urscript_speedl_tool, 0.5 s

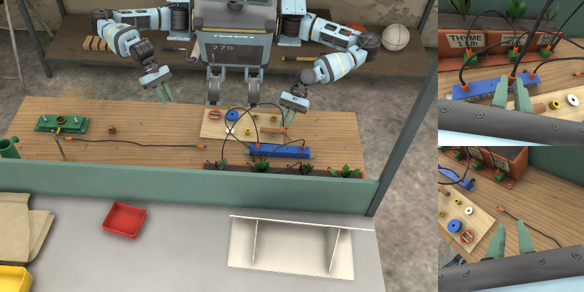R -208 1190 1225, 42 76 -49, -76 0 -65, 21. L 250 1276 1171, -42 49 -76, -87 0 49, 12. Base. Camera 1398, 0 77 64, 100 1 0

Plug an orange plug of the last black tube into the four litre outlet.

speedl(in_tool([-0.085, 0.017, -0.085, 0.00, -0.16, -0.01]), a=5) # right
rq_move(206) # right
speedl(in_tool([-0.018, 0.000, 0.019, 0.00, 0.00, 0.00]), a=5) # left
rq_move(255) # left
set_base([0.000, 0.000, 0.000])
